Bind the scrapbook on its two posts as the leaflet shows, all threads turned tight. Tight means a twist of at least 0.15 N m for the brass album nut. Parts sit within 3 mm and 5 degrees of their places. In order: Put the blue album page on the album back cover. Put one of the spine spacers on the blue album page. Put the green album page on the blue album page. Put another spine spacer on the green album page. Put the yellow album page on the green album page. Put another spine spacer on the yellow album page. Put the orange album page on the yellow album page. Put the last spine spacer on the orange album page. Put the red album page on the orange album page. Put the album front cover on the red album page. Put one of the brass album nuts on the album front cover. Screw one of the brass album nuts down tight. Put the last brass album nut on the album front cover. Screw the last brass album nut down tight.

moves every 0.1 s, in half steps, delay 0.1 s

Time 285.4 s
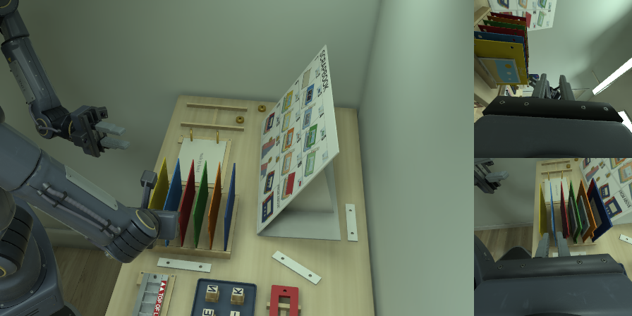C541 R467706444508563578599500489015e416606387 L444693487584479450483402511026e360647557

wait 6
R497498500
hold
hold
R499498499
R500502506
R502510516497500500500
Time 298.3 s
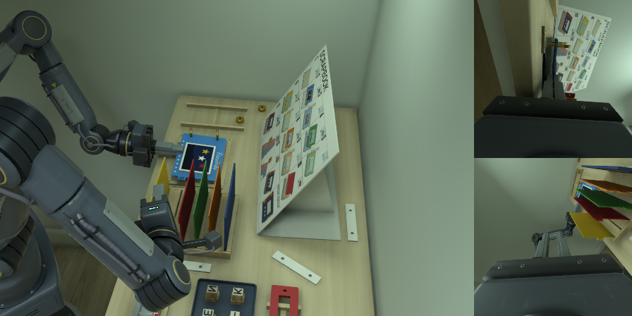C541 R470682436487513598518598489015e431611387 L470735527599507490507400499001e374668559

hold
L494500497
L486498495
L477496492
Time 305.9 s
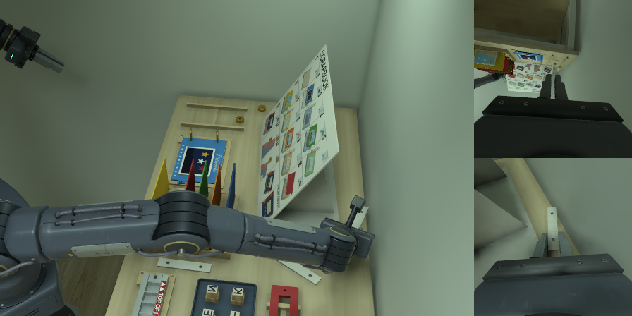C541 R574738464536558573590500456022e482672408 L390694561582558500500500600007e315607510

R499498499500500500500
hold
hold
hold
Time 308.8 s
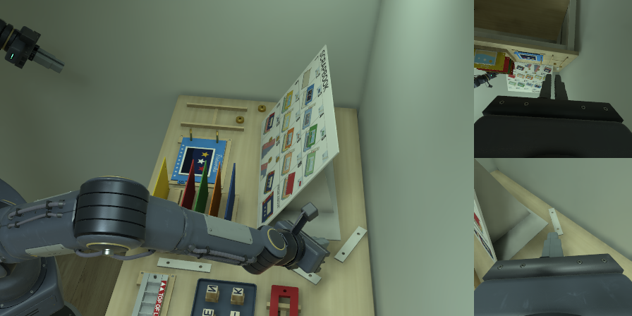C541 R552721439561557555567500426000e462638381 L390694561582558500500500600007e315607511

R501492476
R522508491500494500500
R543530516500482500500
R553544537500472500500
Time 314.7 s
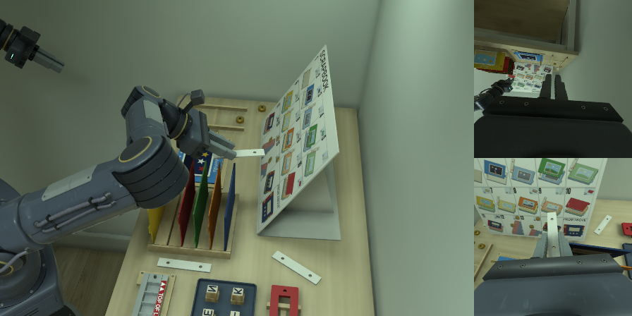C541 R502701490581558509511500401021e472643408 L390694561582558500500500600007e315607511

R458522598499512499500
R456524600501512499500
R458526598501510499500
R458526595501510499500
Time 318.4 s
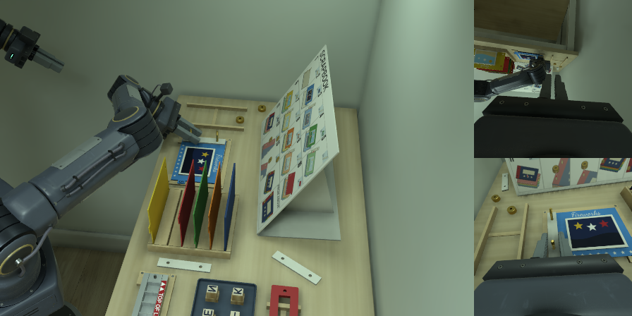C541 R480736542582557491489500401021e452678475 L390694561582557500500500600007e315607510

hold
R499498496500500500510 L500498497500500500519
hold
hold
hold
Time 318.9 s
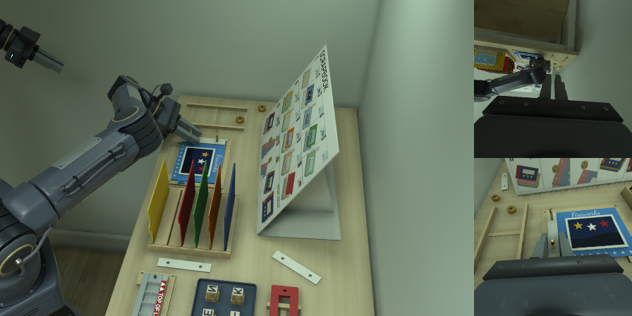C541 R480736542582557491489500401030e452678475 L390694561582558500500500600007e315607511

hold
hold
R499488499 L499498499504500499500
R499468499 L497498497511502497500
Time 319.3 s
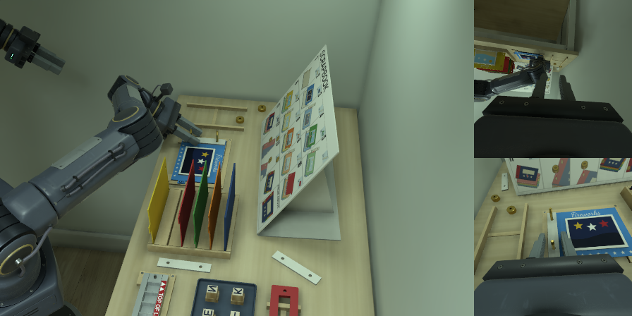C541 R480736542582557491489500401031e452678475 L390694561582557500500500600026e315607511

R496446496501496499500 L494498497520504497500
R490434490503488497500 L493496499527506495500
R483444483506478497500 L492496500532508492500
R476464476508470494500 L490496502535508492500
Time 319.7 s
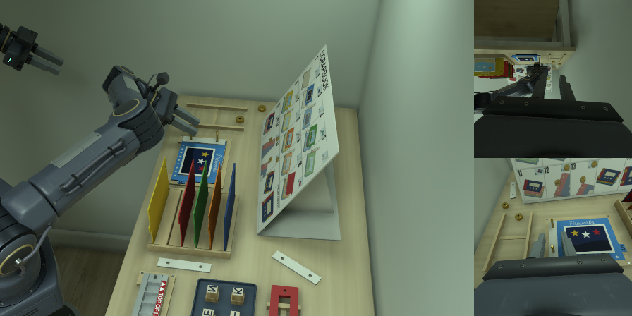C541 R479725541583556497495501400031e454672472 L389694562584554505504485599026e316606509

R470482474508466491500 L490496502537508491500
R466488472508464491500e536478451 L492494500537508491500
R464490474508464491500 L490494502537508491500
R466488475508462491500 L490494499537508491500
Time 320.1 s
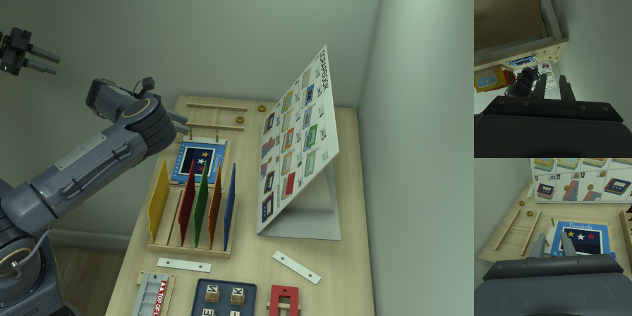C541 R472721536583551521520507402031e461664462 L387693562587547514507460591026e316606508

R464488477507462493500 L490496499538508492500
R464490479504462493500 L490496499538508492500
R463492484503462491500 L490494499537508491500
R466492486500462492500 L490494499535508492500
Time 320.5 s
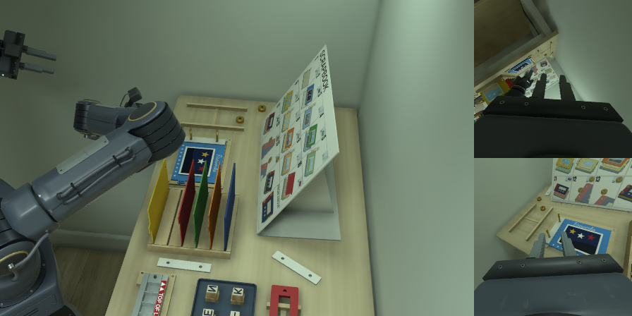C541 R465719532577545546547509412031e466659453 L385693562591537520509436576026e316606509

R464492488500462492500 L490494499537508491500
R466492489498462493500 L490494499537508491500
R464494491497462492500 L490494499538508492500
R466494495496462490500 L491494497538508492500
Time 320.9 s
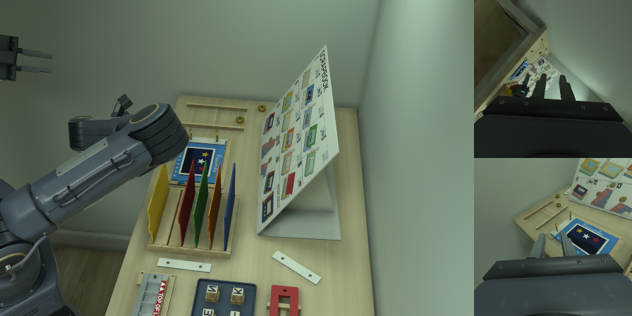C541 R457717530564541565570505429031e469655445 L383692563594525522508418557026e313608513

R467496496493462490500 L490494499537508491500
R466496498491462492500 L489494497537508491500
R467496502490464490500 L489494497537508491500
R469496503489464489500 L490496496538508492500
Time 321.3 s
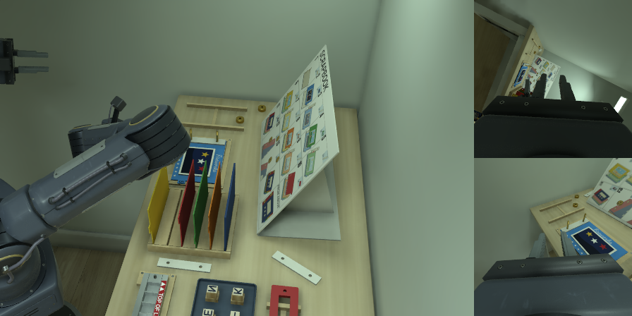C541 R450717529547541578587496450031e470651439 L381691563597514522506406532026e310612519

R472498506486466489500 L490496496535508492500
R473498507486466489500 L490494496532508492500
R473498510484466490500 L491496497527506495500
R475498512483466489500 L494496497520504497500e483516512
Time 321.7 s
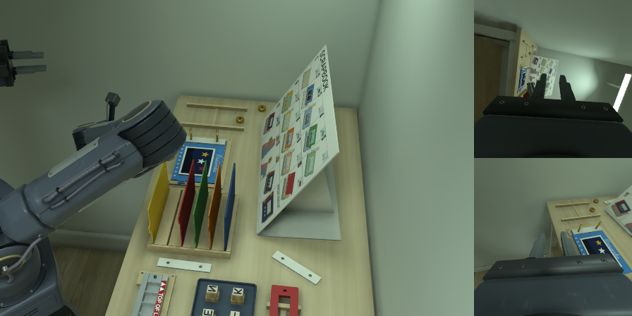C541 R444717531530546584595485474031e469645434 L379690562598503519501400508026e306616525

R476496513481466490500 L497496497511504497500
R478496512480466492500 L497498497506502497500
R479496513480468492500
R479496513479468490500
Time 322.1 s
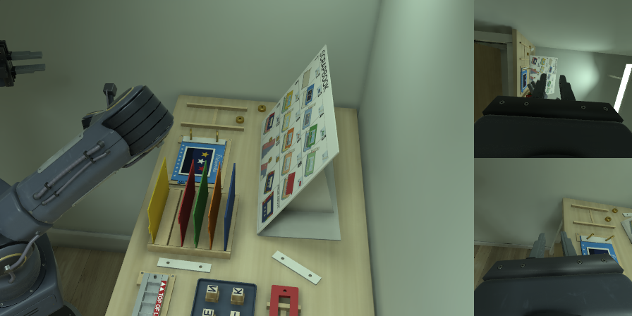C541 R440716534513556582597476501031e464637432 L379690562599500517500400500026e303618526

R480494514479468493500 L500498497
R480492514479468496500
R480488514480466497500
R482482516484468502500
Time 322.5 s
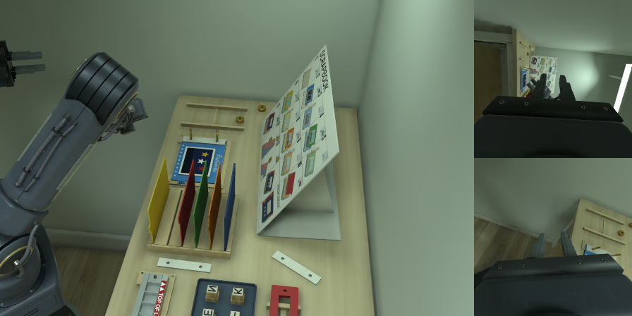C541 R436716537498568573593474527031e450625437 L379690562599500517500400500026e303618527

R485478513485470504500
R485480510483468506500
R485478507486466509500
R485472507489466514500
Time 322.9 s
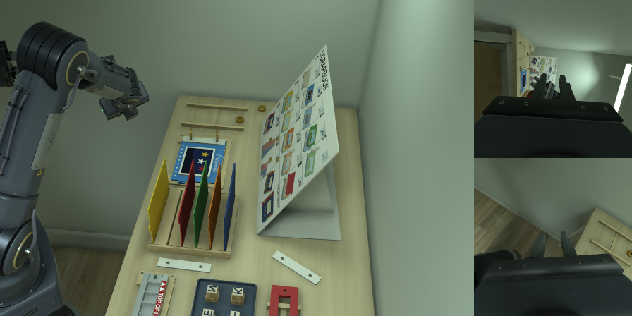C541 R432711541479575563584481550031e430616446 L379690562599500517500400501026e303618527

R485464507493468518500
R483454506502470524500
R483450503507474527500
R484448502512478528500
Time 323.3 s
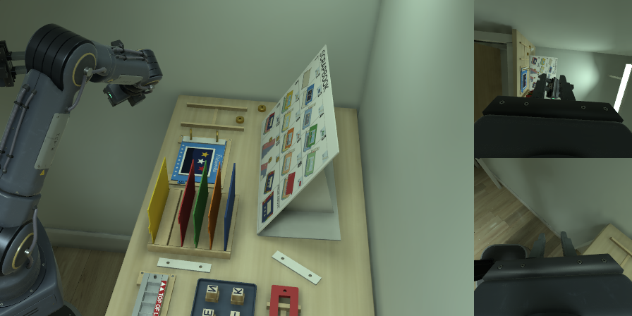C541 R429703543456572554573493569031e432619449 L379690562599500517500400501026e303618527

R486452500515484525500
R490464499512490520500
R494474497509492514500
R497488497
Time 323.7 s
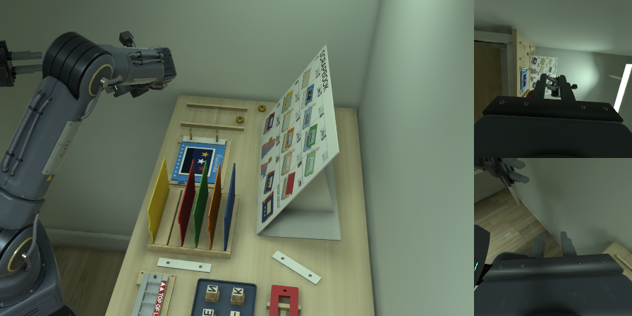C541 R426695543439559553565499576031e439621447 L379690562599500517500400501026e303618526

hold
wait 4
R500500497 L501498496
hold
L501496496
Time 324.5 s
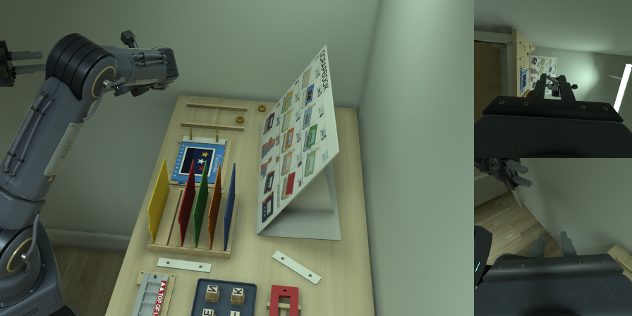C541 R426694543438557553564499576031e440622447 L379690562599500517500400501026e303618527

hold
hold
hold
B500500497
B500500490
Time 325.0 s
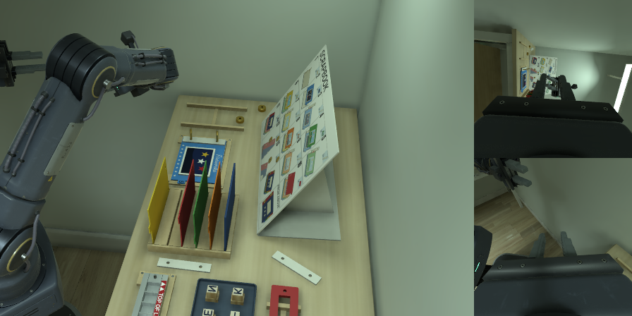C541 R426694543438557553564499576031e440622447 L379689562599500517500400501026e303618526

B500500479
R500500497 B501501469
B501501460
B501501451
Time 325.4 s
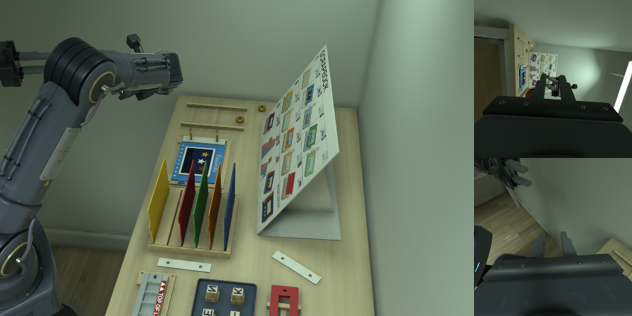C541 R432694539441557557569499573031e440622443 L386689561599500512500400501026e308618529

B500501444
B501501436
B501501428
B501501424
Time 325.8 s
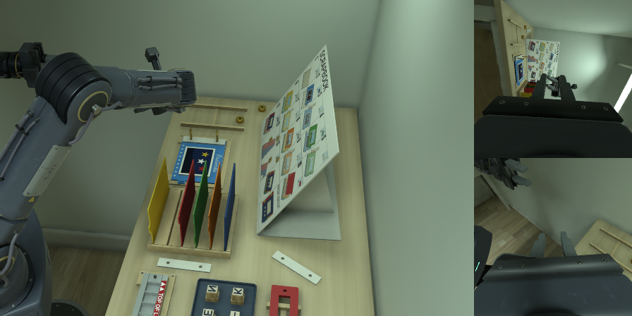C541 R447694527450557565579499561031e440622430 L404689555600500496500400501026e323618536

B501501419
B501501417
B501502416
B501502418
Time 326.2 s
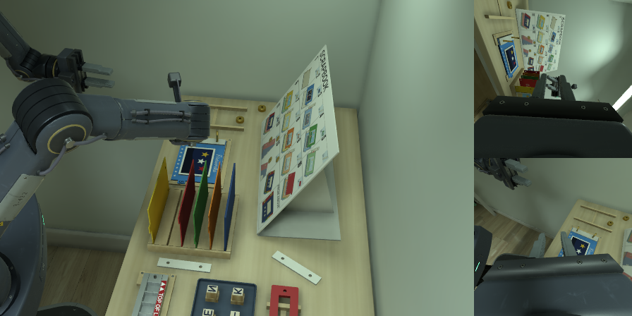C541 R465694503467557575591499541031e436622411 L430689541596500473500400501026e347618541

B502502418
B502501421
B501501422
B501501428
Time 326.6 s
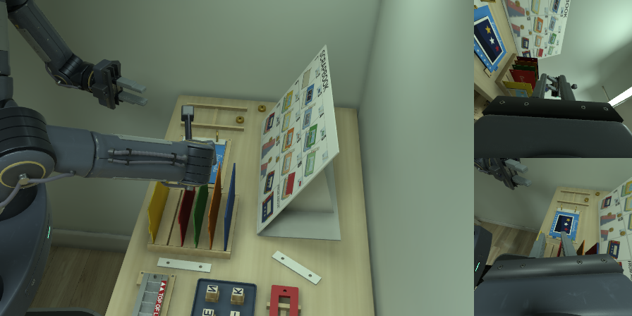C541 R477694477486557581598499518031e427622394 L452690521587500451500400501026e371618542

B501501436
B501501442
B500501448
B500501458
